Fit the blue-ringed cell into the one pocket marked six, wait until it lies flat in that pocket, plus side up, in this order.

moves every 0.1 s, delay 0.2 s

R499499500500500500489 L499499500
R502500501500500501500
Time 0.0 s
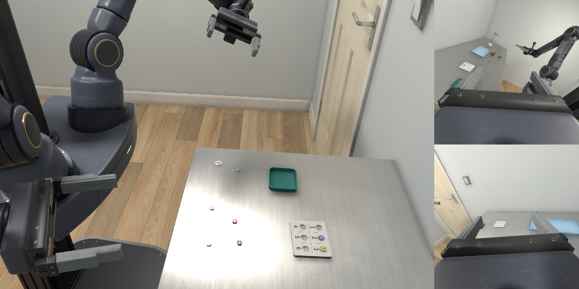C536 R462594344597507525525509403110e389524368 L503592483490507401408461506110e445542547

R507502503499500502477
R516505505499500504500
R526508508498501506481
R536512511497501509500
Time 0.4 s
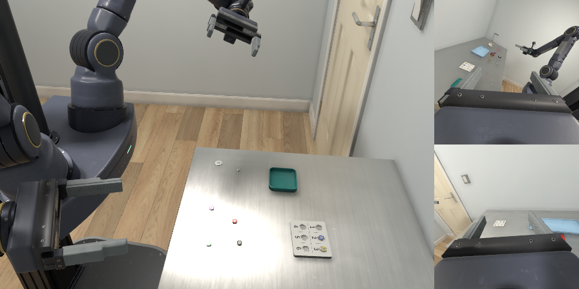C536 R466595345596510525525509403087e389524368 L503592483490507401408460506110e445542547

R542516514497501511489
R544518515497501512500
R545520516496501512489
R544520517496501512500
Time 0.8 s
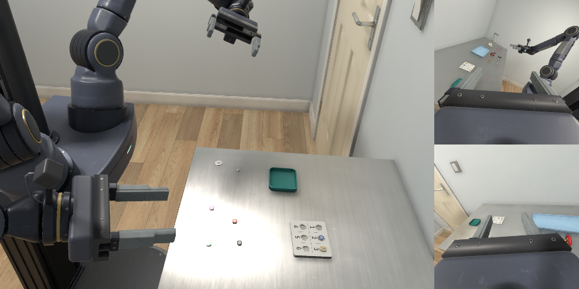C536 R486603351593528523522508403057e391525366 L503592483490507401408460506110e445542547

R544522519496501513488
R542523519496502513500
R541525520496502512489
R539526521497501512500
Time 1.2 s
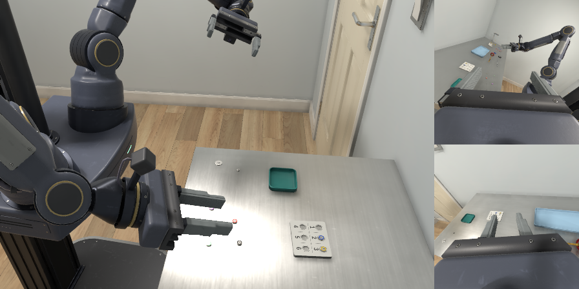C536 R505613359587545520519506402034e399528358 L503592483490507401408461506110e445542547

R538528522497501513491
R537528522496501512500
R536530523496501512500
R533531523496501512500
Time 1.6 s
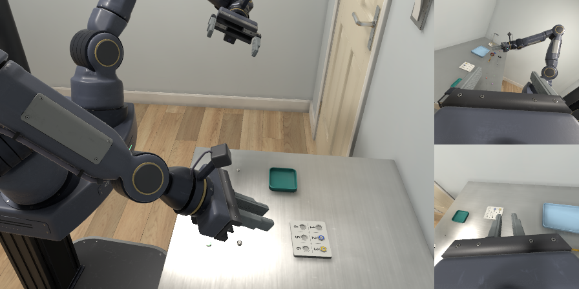C536 R519623368579559517518504402021e415535352 L503592483491507401408460506110e445542547

R531531524496501512500
R531533526496501512500
R529533525496501512500
R526533525497501510500
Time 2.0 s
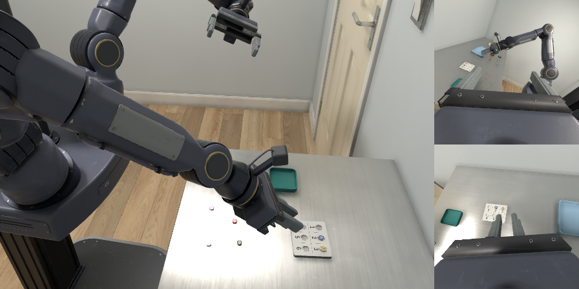C536 R533637378567573512516502401021e435545352 L503592483490507401408460506110e445542547

R522530523498501507500e538523517
R518525520499501504500
R515520517
R510514510
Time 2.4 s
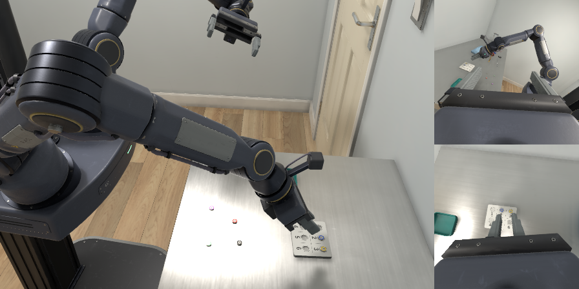C536 R544650389558581509515500401021e452556358 L503592483490507401408461506110e445542547

R506508507
R502504504
hold
hold
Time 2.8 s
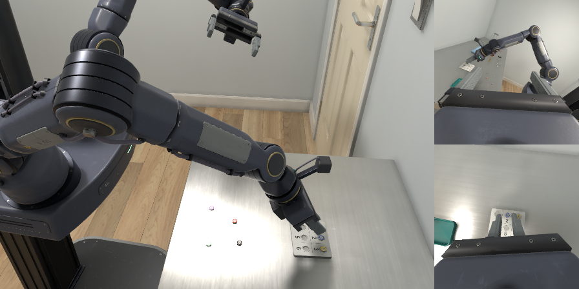C536 R547655392558581509514500401021e456559362 L503592483490507401408460506110e445542547

hold
hold
hold
R498499499
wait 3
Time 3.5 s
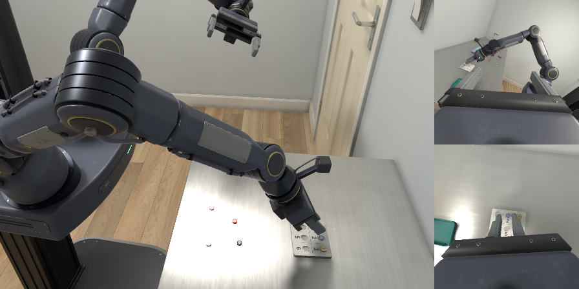C536 R547655392558581509514500401021e456559362 L503592483490507401408460506110e445542547

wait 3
R502501500
R504503500
R507508500
R509512499
R508514499
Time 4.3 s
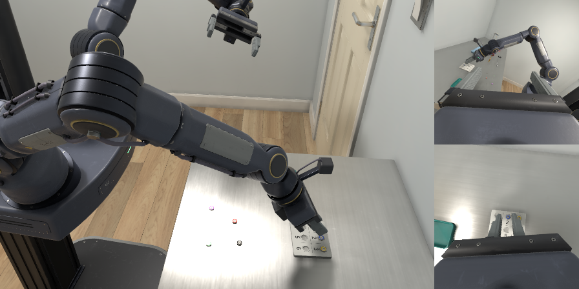C536 R549657392558581509514500401021e458561362 L503592483490507401408460506110e445542547

R504512500
R501508500
R500504500
hold
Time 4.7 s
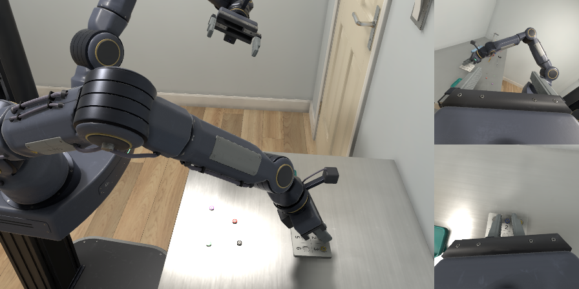C536 R552662392558581509514500401021e461566363 L503592483490507401408460506110e445542547

hold
hold
hold
hold
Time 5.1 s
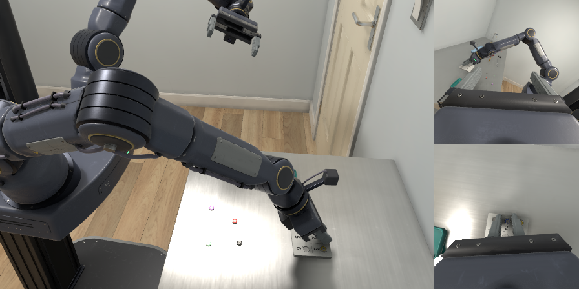C536 R552663392558581509514500401021e461566363 L503592483490507401408460506110e445542547

R499500499
hold
R499500499
R499500499
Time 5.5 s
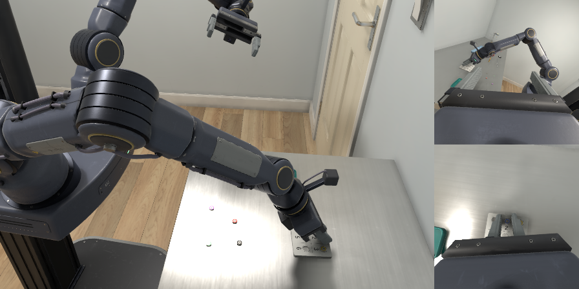C536 R552663392558581509514500401021e461566363 L503592483490507401408460506110e445542547

hold
R499499500
hold
hold
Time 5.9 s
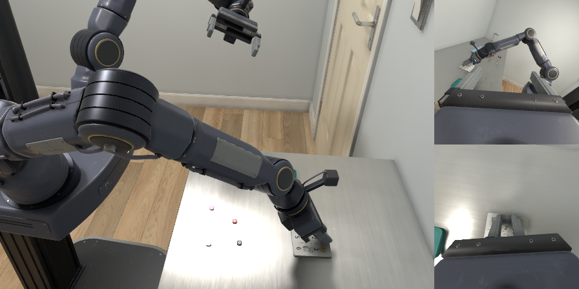C536 R552663392558581509514500401022e461566363 L503592483490507401408460506110e445542547

hold
hold
hold
hold
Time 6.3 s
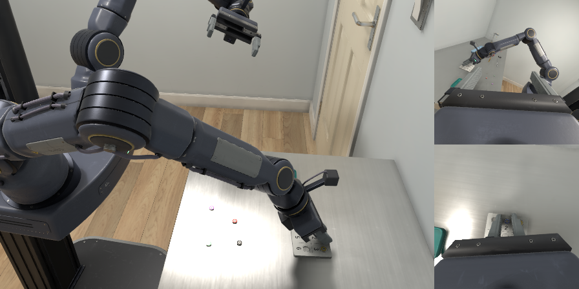C536 R552663392558581509514500401021e461566363 L503592483490507401408460506110e445542547

R498500499500500500497
R498500499500500500496
hold
hold
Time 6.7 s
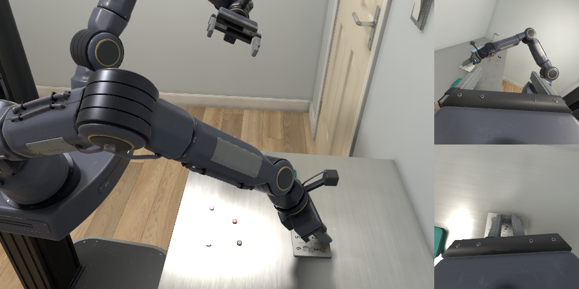C536 R552663392558581509514500401021e461566363 L503592483490507401408460506110e445542547

hold
R499500500500500500497
hold
R499500500500500500497
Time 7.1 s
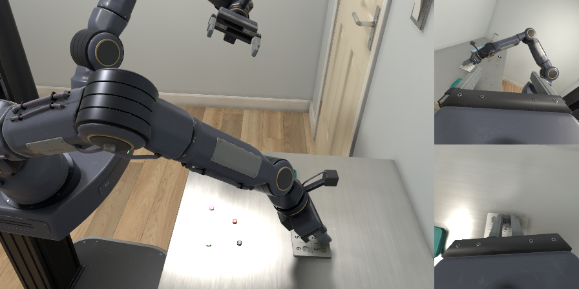C536 R551663392558581508514500401015e461566363 L503592483490507401408460506110e445542547

hold
R499500500500500500497
hold
hold
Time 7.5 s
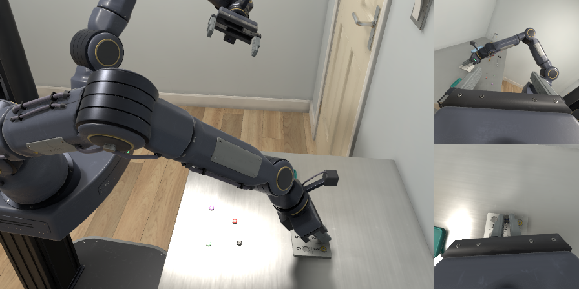C536 R551663392558581508514500401011e461566363 L503592483490507401408460506110e445542547

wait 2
R499497500
R499495500
R499493499
R497493498
R492493494
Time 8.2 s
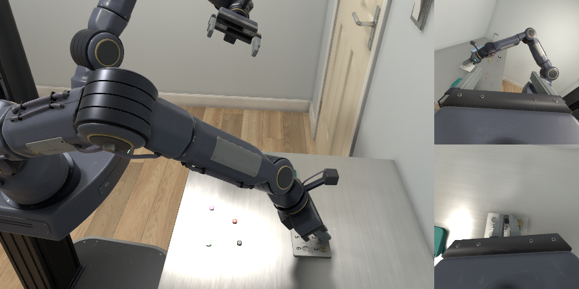C536 R551662392558581508514500401011e461565363 L503592483490507401408460506110e445542547

R486492491
R483495489
R483499488
R485504489
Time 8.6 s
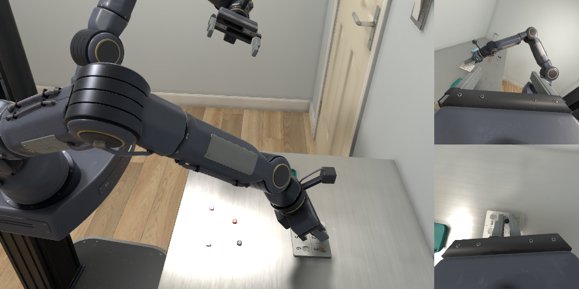C536 R548659389558581508514500401011e457561360 L503592483490507401408460506110e445542547

R488505492
R493505496
R496504499
R498502499
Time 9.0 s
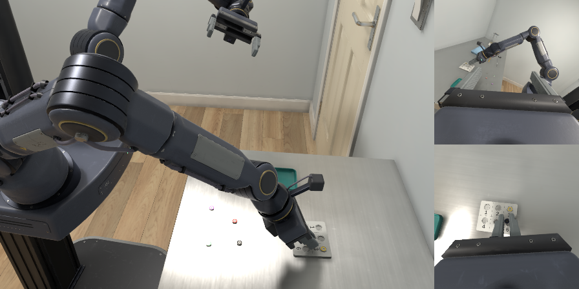C536 R542661385558581508514500401011e455559360 L503592483490507401408460506110e445542547

hold
hold
hold
hold
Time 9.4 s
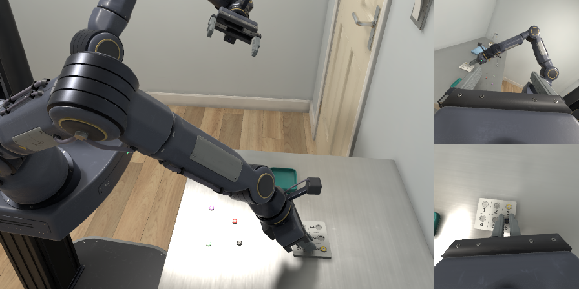C536 R542662385558581508514500401011e455559360 L503592483490507401408460506110e445542547

hold
hold
R499500500
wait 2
R498501500
hold
R499502500
hold
R499501500
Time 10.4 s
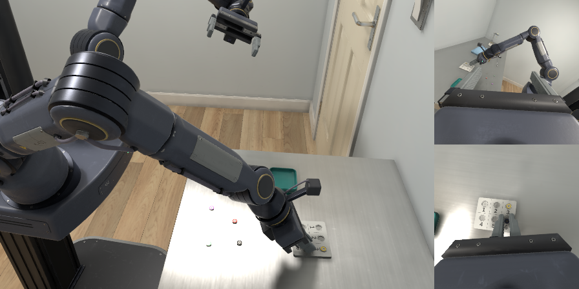C536 R542662385558581508514500401011e456560360 L503592483490507401408460506110e445542547

hold
hold
R499500500
hold
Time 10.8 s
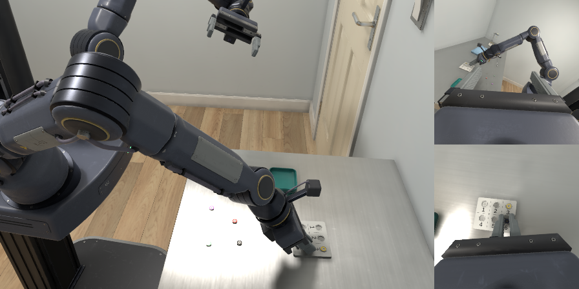C536 R542663385558581508514500401011e456560360 L503592483490507401408460506110e445542547

hold
R499500499500500500506
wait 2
R498499500
hold
R499499500
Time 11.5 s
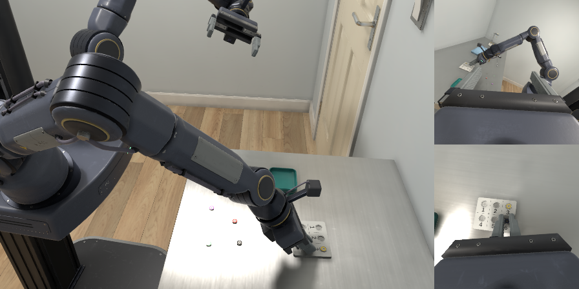C536 R542663385558581508514500401013e456560360 L503592483490507401408460506110e445542547

R500499500500500500504
hold
R499498500
R498496500
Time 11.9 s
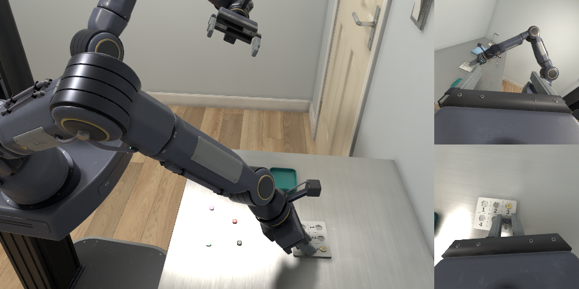C536 R542663385558581508514500401021e456560360 L503592483490507401408460506110e445542547

R498493500500500499507
R499491500
R497486500500500500507
R494479499
